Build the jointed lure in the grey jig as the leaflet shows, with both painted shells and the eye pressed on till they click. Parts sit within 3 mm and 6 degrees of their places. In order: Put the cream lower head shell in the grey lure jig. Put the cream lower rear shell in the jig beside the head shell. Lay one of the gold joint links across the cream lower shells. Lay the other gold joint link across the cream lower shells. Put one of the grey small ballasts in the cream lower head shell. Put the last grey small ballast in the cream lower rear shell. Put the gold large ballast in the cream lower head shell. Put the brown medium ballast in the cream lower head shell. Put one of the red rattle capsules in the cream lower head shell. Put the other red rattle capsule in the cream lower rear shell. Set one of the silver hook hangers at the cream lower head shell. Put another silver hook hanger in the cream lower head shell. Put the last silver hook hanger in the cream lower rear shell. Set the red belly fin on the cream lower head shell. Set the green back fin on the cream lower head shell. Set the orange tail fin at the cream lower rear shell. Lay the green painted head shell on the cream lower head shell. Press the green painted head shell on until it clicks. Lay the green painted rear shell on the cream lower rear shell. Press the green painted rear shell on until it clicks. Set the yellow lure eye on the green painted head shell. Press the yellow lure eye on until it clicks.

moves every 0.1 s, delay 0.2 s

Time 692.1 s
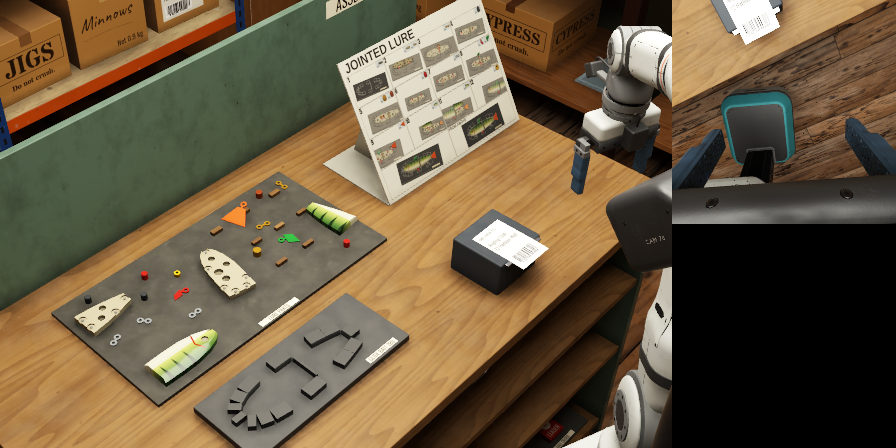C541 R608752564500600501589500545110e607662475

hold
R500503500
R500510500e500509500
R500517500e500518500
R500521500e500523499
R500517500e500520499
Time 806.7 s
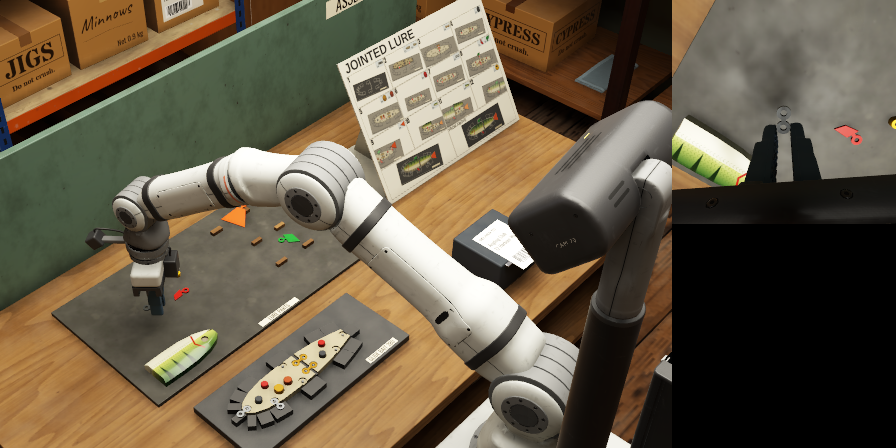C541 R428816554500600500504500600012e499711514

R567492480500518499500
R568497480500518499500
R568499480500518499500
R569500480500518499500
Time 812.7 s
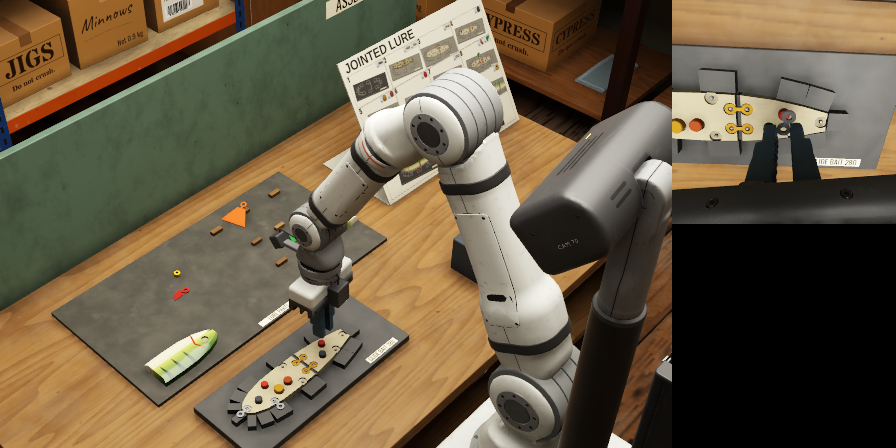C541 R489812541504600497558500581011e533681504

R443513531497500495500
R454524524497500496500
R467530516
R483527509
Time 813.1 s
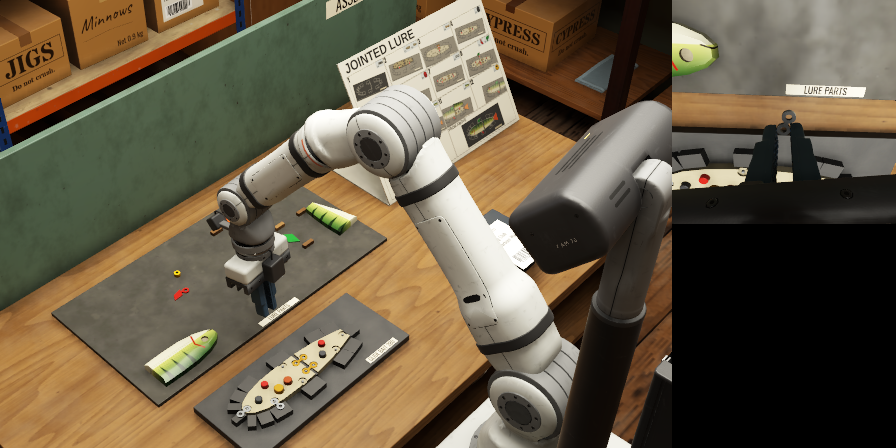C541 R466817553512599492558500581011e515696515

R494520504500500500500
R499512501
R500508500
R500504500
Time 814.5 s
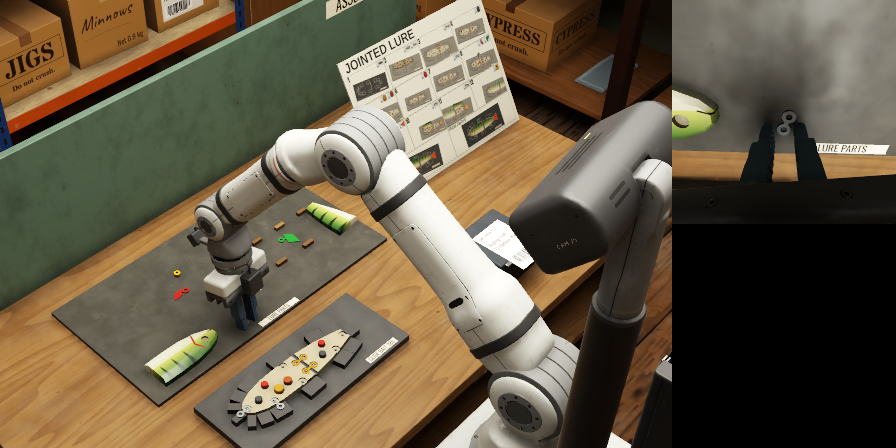C541 R462827555512599491558500581017e509705519

R500487500502505502500
R499484500505513505500
R499484501507520507500
R499486500507521507500
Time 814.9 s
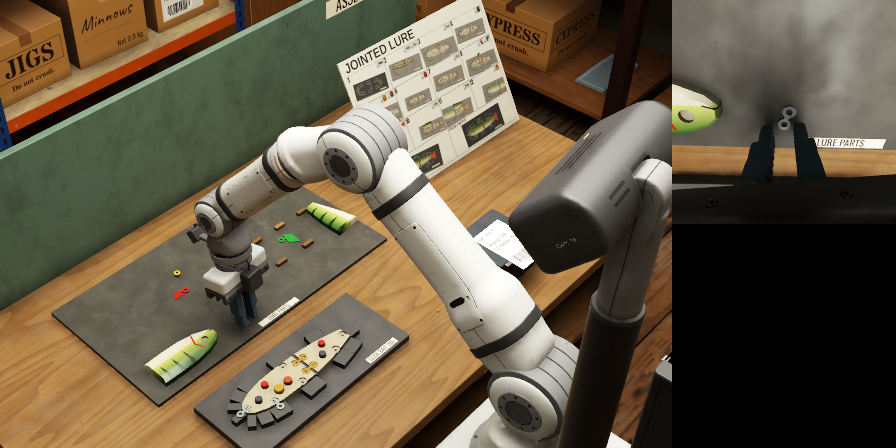C541 R462824555510599492562500578017e512701518

R501491499506516505511
R502498497503508503500
R502502497
R501502498
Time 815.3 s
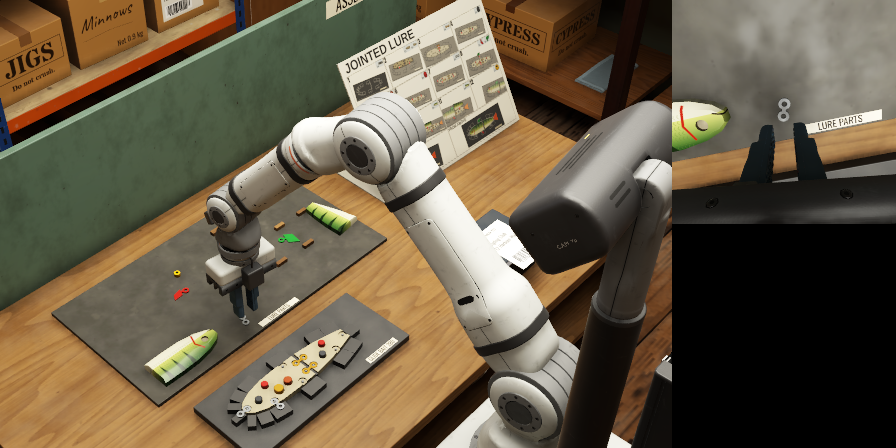C541 R462819555500600500580500560025e516695514

hold
hold
hold
hold
hold
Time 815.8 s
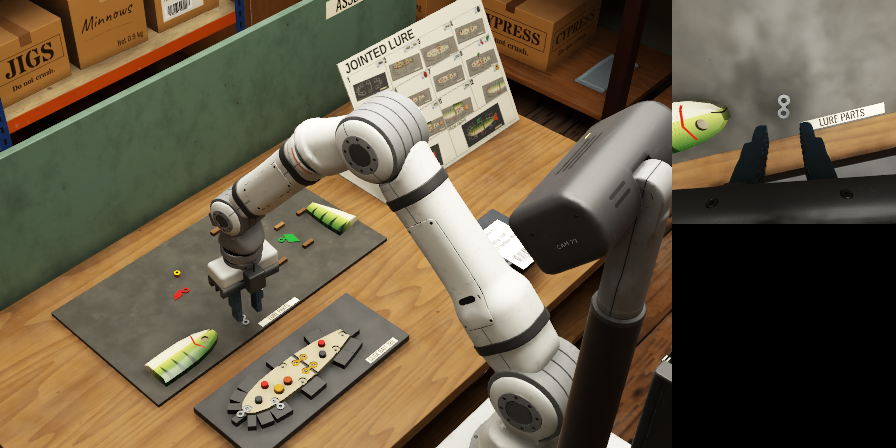C541 R462820554500600500580500560028e516695514

R500507501
R500514501
R500517501
R500515500
R500511500
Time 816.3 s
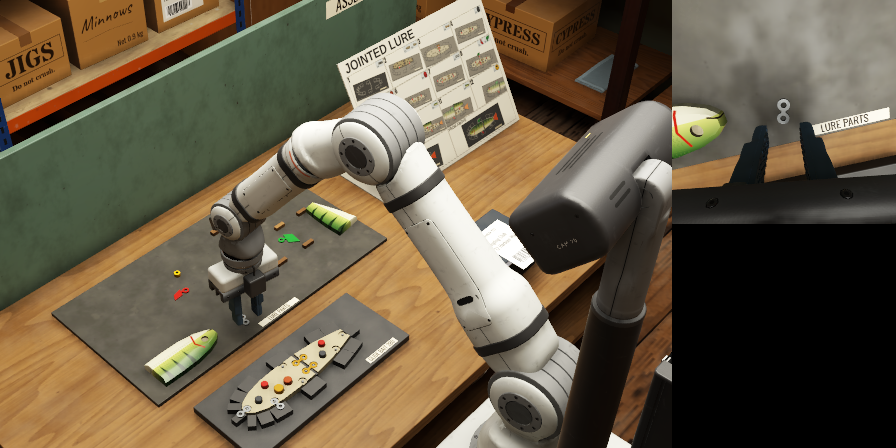C541 R462824554500600500580500560028e514698516

R500507500
R500503500
hold
R500500500500499500482
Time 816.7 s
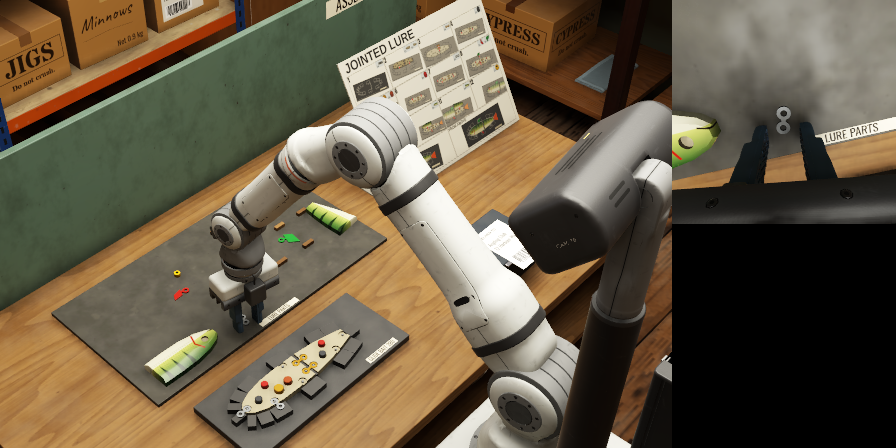C541 R462827555500600500580500560028e513699517

hold
hold
hold
hold
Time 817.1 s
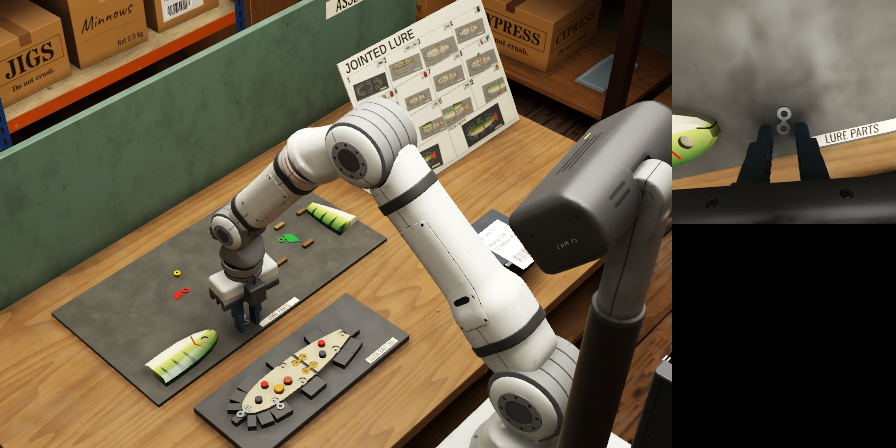C541 R462828555500600500580500561012e513700517

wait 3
R500492500
R502483499
R510470495500498500500
R522465489500495500500
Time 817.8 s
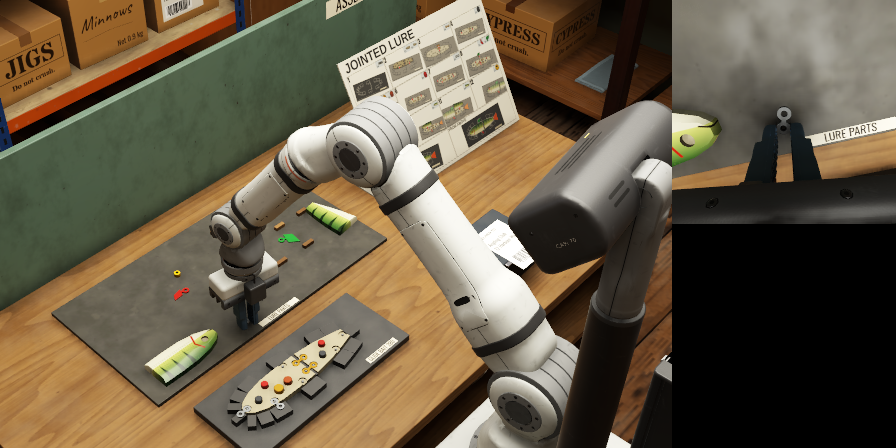C541 R462824554500600500580500561012e514698516

R540469479500491500500
R555480471500487500500
R563491467500485500500
R564500467500486499500
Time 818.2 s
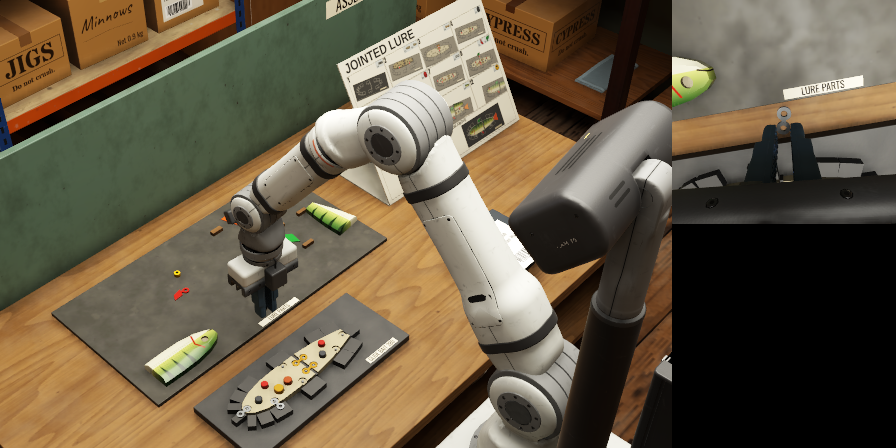C541 R477813547499600500572500570012e527685507

R558507470499489499500
R547512475499492499500
R530514484
R515513492500498500500
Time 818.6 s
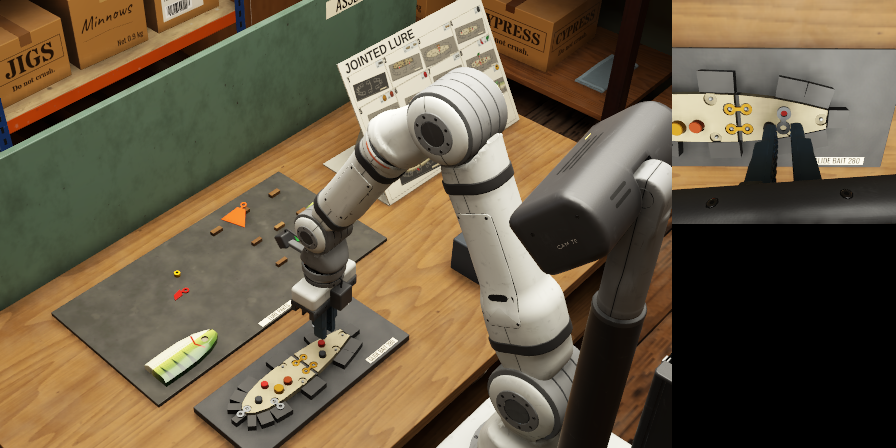C541 R500814535500600500560500580012e539678501

R505509497
hold
R500500500500500499500
hold
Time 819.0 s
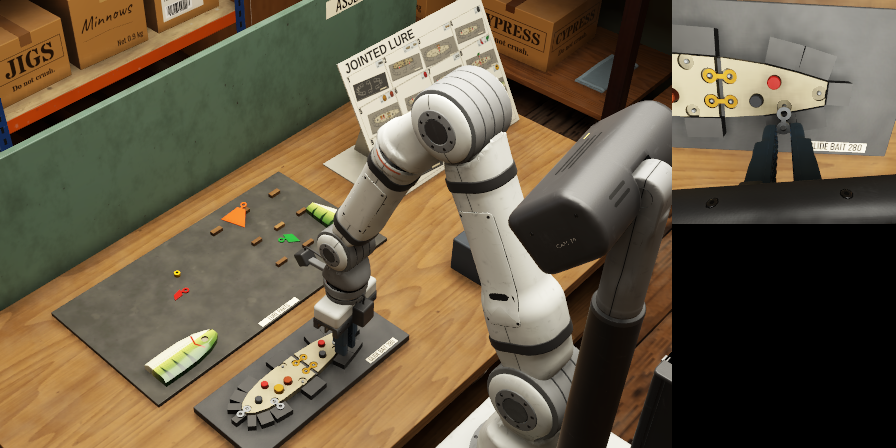C541 R504818533500600500558500581012e539678502

hold
R500504500
R500508500
R500509500
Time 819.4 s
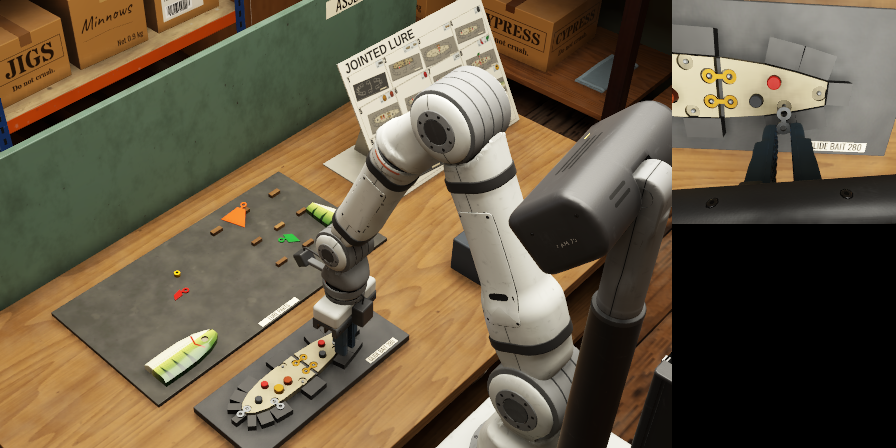C541 R504818533500600500558500581012e538678502

R500506500
hold
hold
hold
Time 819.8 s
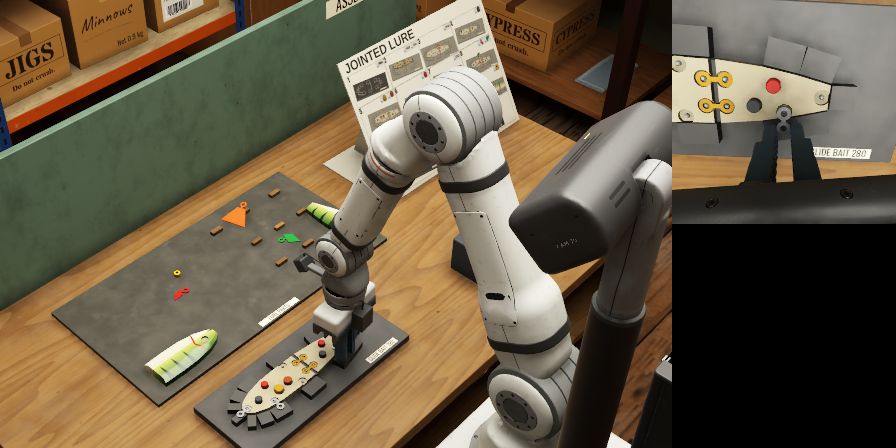C541 R504821533500600500558500581012e536680504

R501502500
R501503500
R500503500
R500502500
R500501500
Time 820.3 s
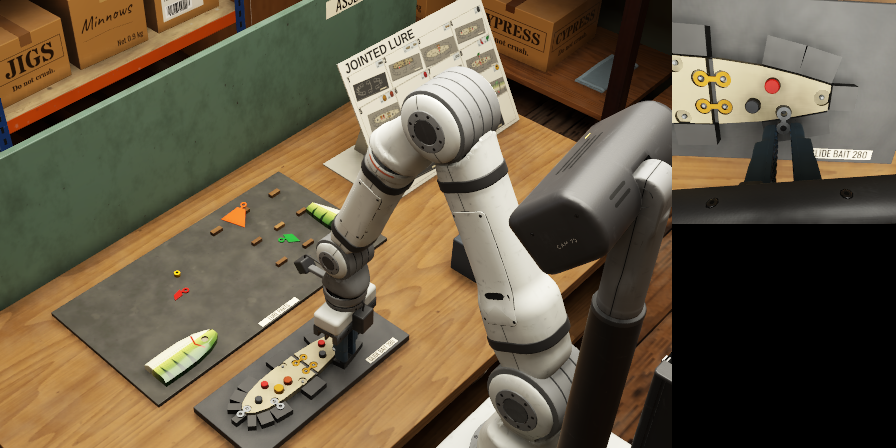C541 R505822533500600500558500581012e536680505

hold
hold
R500500500500500500506
hold
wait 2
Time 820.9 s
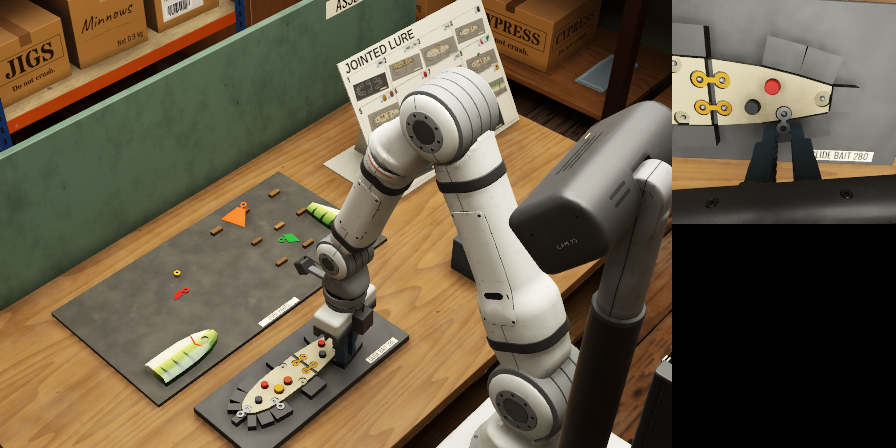C541 R505822533500600500558500581015e535680505

R500496500
R500490500
R494483503500501500511
R485480507500503500500
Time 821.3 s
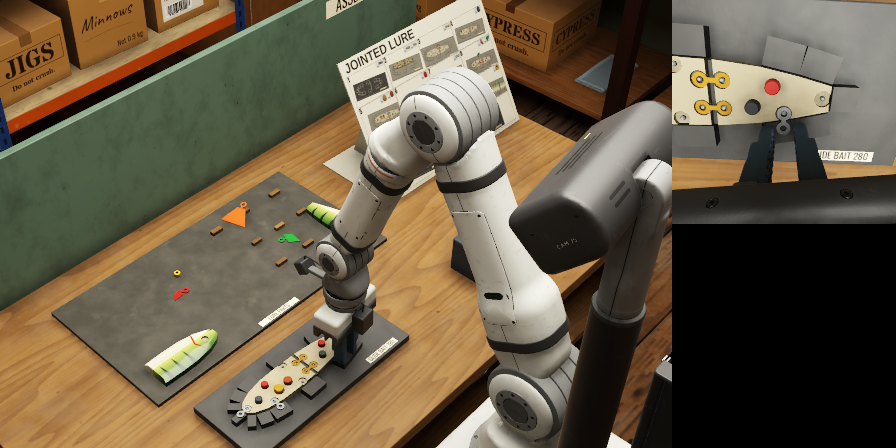C541 R504821533500600500558500581018e537679504

R470481515500512500500
R455485523500524500500
R444490528500535500500
R440494530501540500500
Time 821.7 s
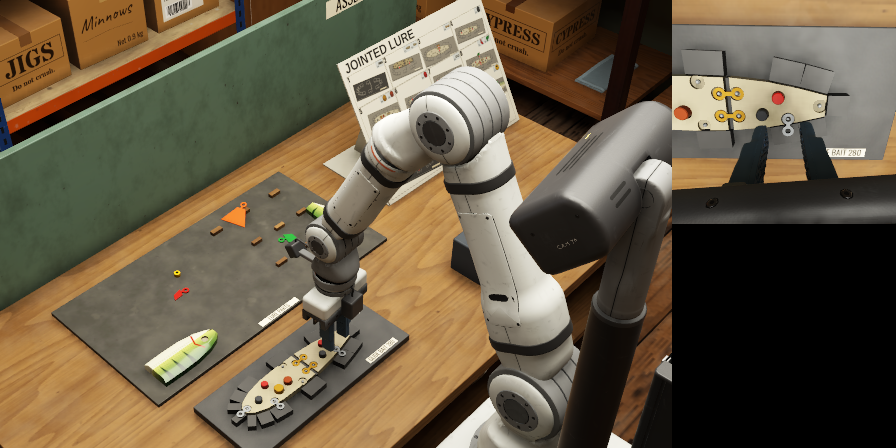C541 R496814537500600500567500574029e535679503

R439497530501542500500
R439498531500543500500
R438500531500543501500
R438501531501543501500
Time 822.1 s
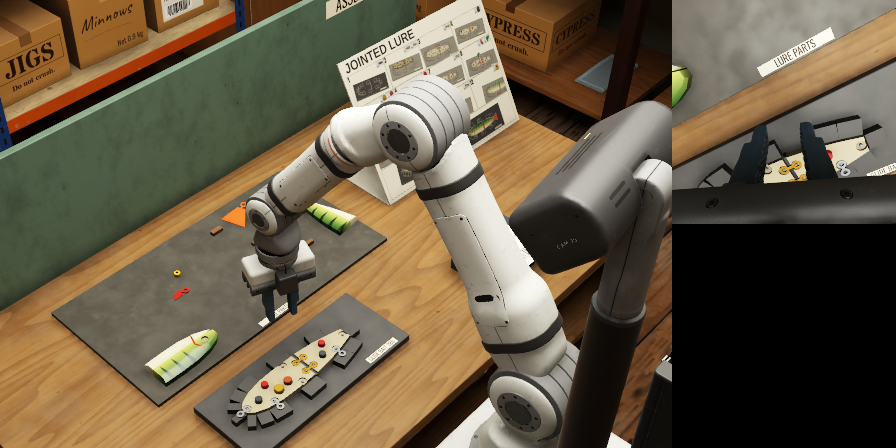C541 R471812549501600500596499526029e522689510

R439503530501542500500
R440505530501541500500
R445509528501533501500
R454513523501521501500
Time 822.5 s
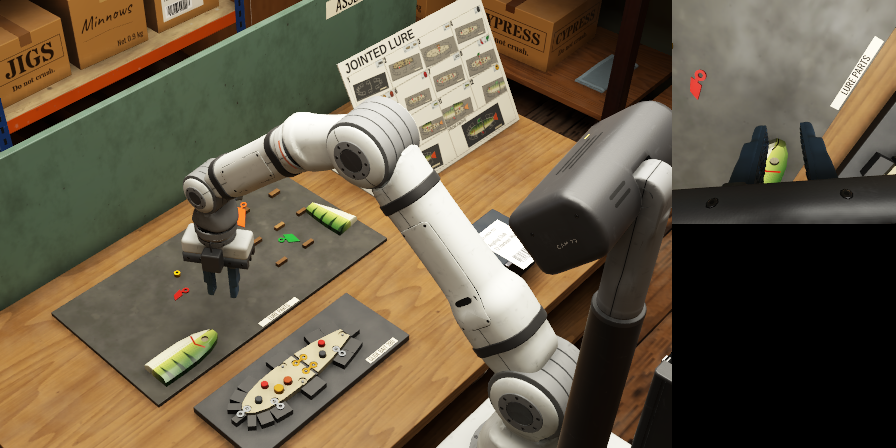C541 R446812562501600500594499467029e507705517

R468514517500510501500
R482514510
R493510504
hold
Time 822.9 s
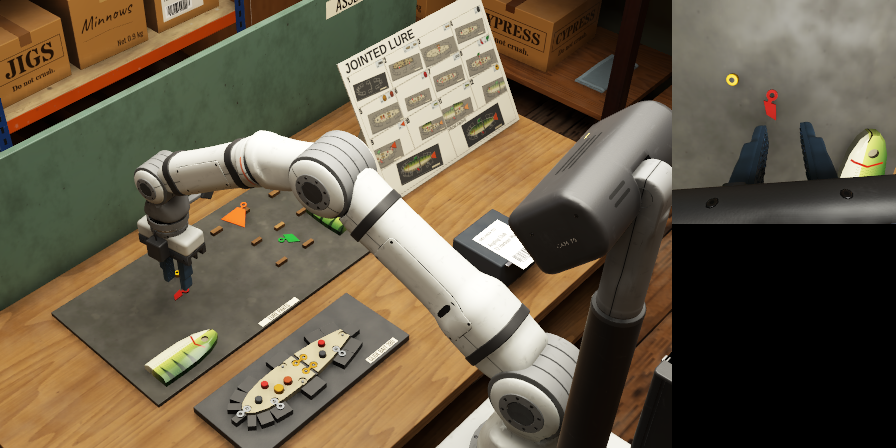C541 R429818570501600499582499442029e498720523

R500501500
hold
hold
R500504500
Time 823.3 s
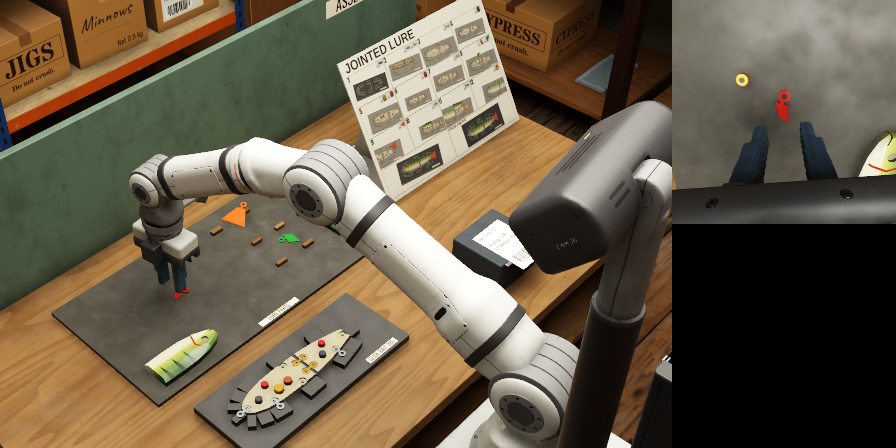C541 R428820571500600500582500443029e498721523

R500508500
R500511500
R500510500
R500511500501499500500
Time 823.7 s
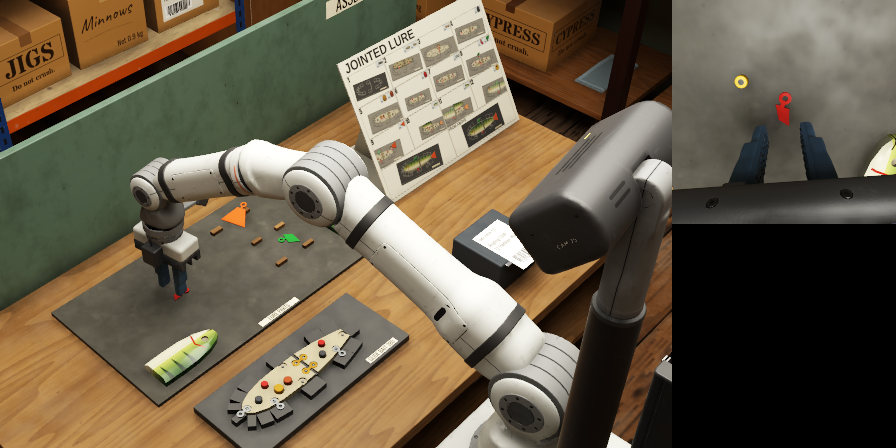C541 R428822571500600500582500443029e497723523

R500512500
R500511500500500500500
R500507500
R500503500
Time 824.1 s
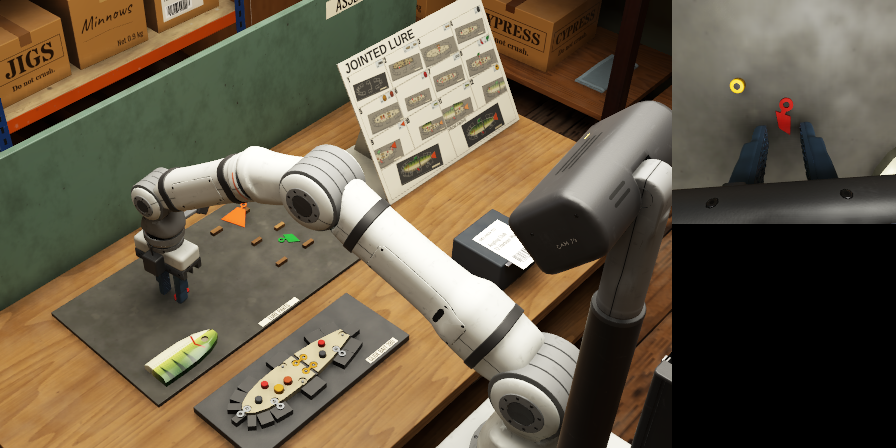C541 R428827571500600500582500443029e496725524

hold
R500501500500500500481
hold
hold
hold
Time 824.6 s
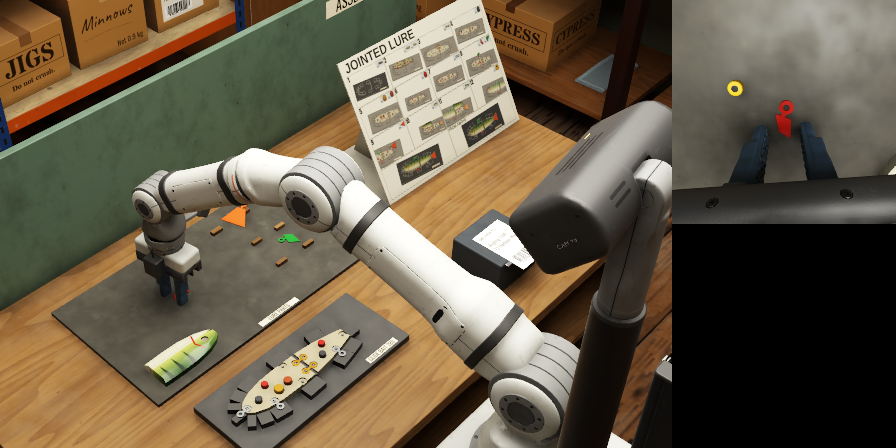C541 R428828571500600500582500443029e496725524

hold
hold
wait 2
R501493499
R503484498500499499500
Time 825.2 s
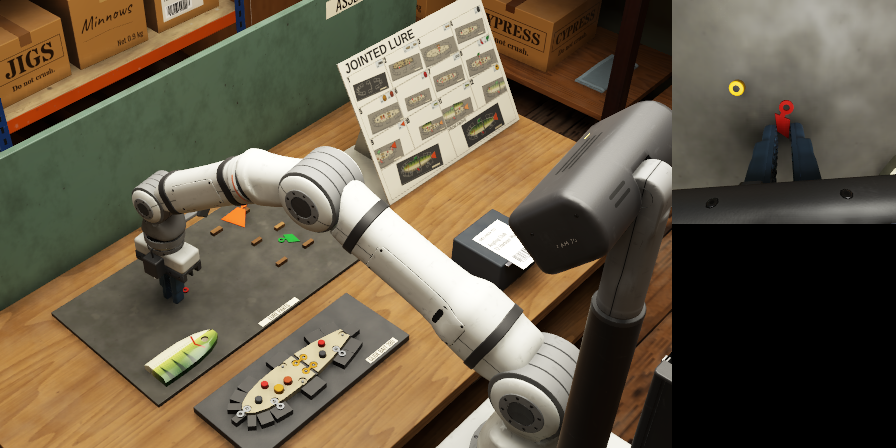C541 R428828571500600500582501443012e496725524

R510472491500494500500
R521467483500487500500
R533470472500473500500
R543479464499460500500
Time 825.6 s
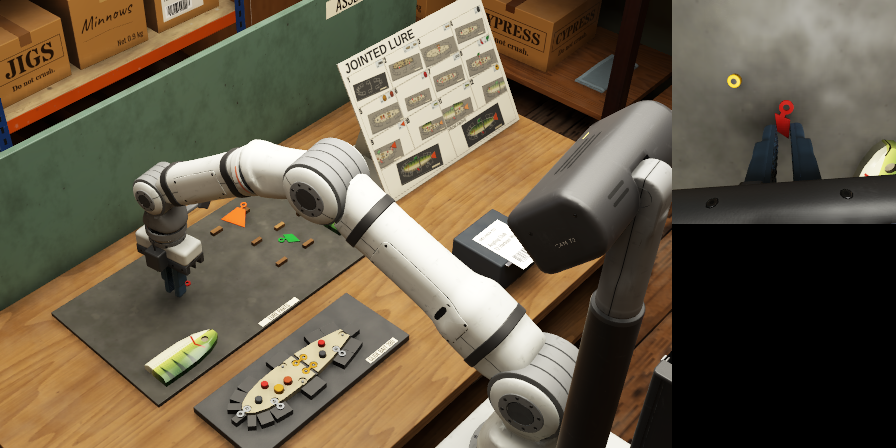C541 R432818567500600500587500450012e500716521

R548488459499453500500
R549492459499451500500
R549496458500451499500
R549499458500451499500
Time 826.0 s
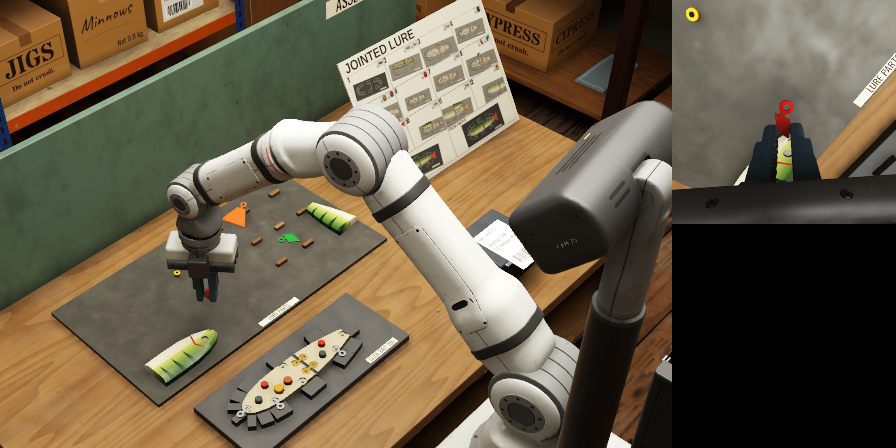C541 R450812552499600500599501510012e513696511

R550500458499451499500
R550501459499451500500
R549503459499451500500
R548505459499454499500
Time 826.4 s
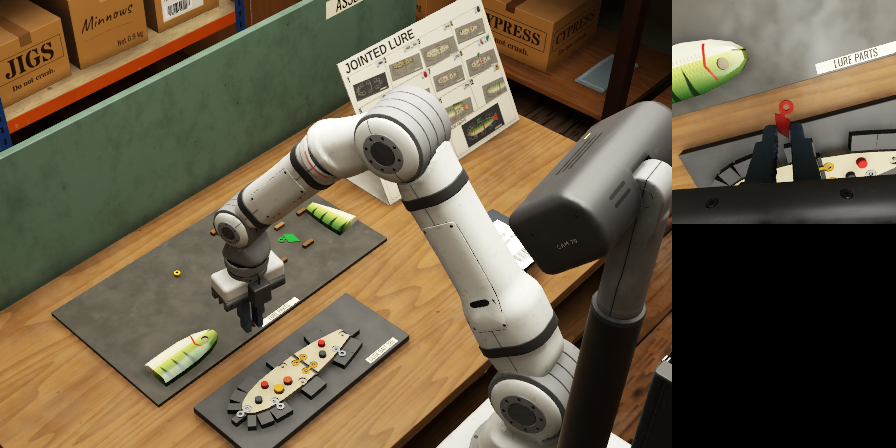C541 R471812535499600500570500572012e525684501

R545508462500465499500
R539511467500477500500
R527512478499489500500
R514511488
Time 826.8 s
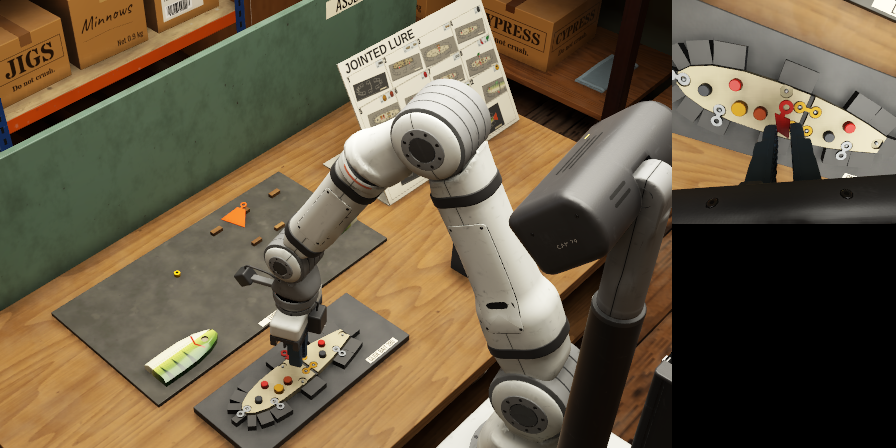C541 R489815520499600501525500597012e534678494

R505508496500500499500
hold
hold
hold
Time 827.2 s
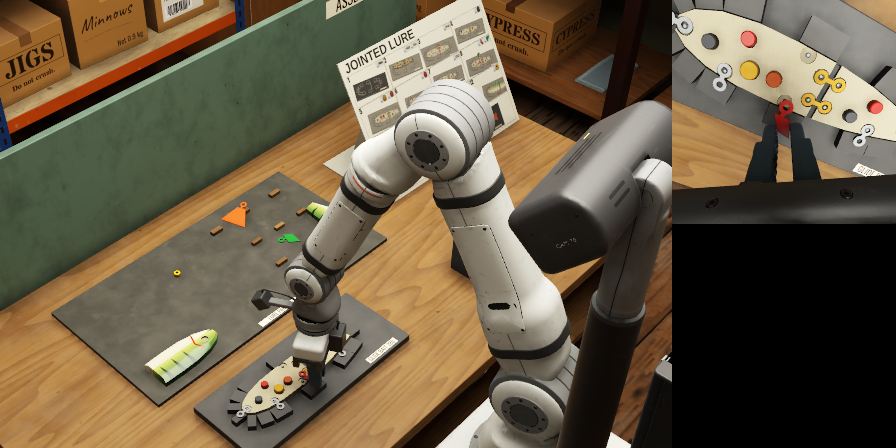C541 R493818516500600500522500598012e533678494

R500505500
R500509499
R500509499
R500505500
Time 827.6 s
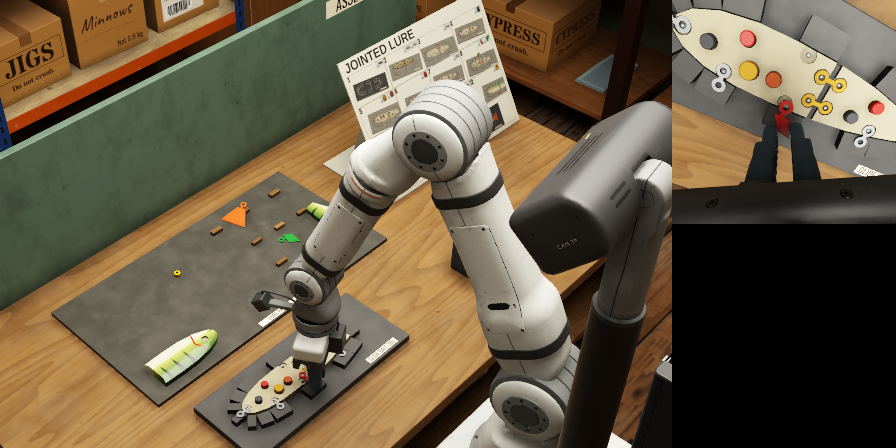C541 R493820516500600500522500598012e532679495

R500503500
R500503500
R500503500
hold
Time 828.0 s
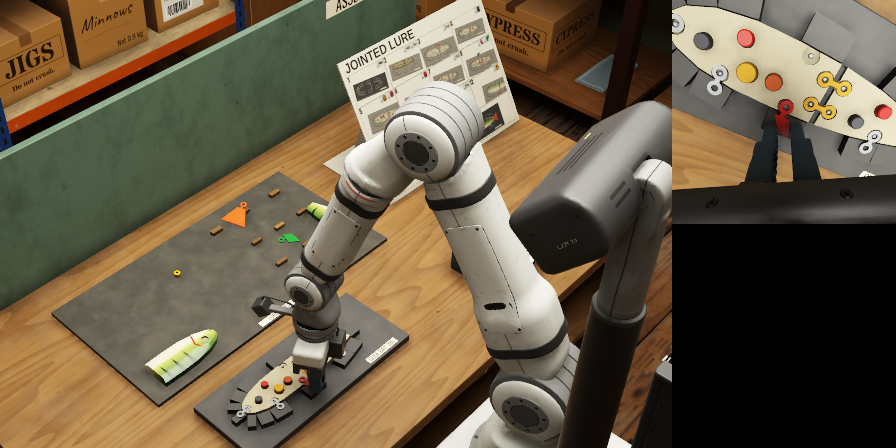C541 R493822516500600500522500598012e530680496

hold
R500500500
hold
hold
R500500500500500500506
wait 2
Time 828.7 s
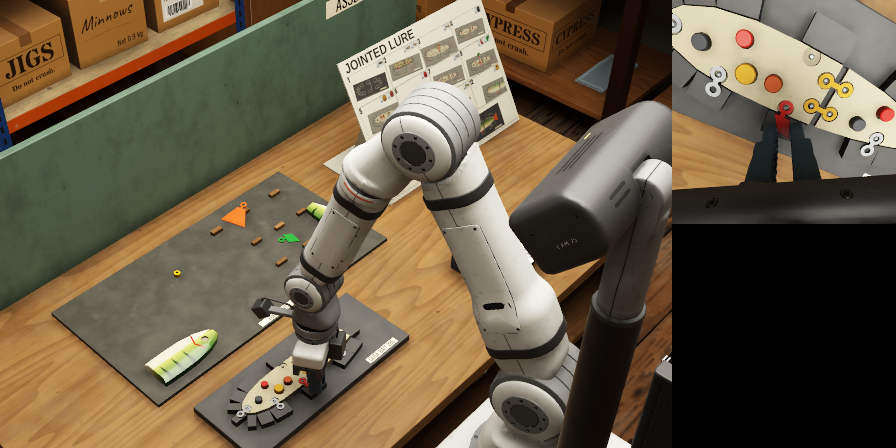C541 R493822516500600500522500598012e529680496

hold
R500495500
R500488500
R499482508500500500514
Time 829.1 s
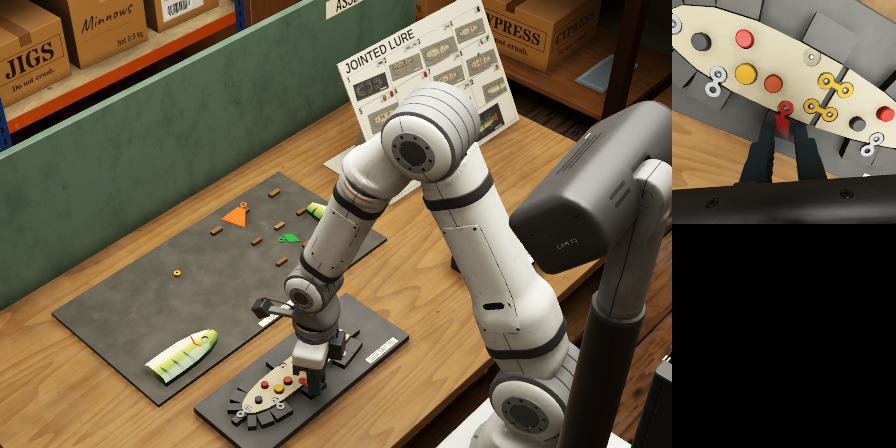C541 R493822516500600500522500598018e530680496

R497479522500499500500
R495481541500497500500
R492486558500494500500
R491491569500491500500
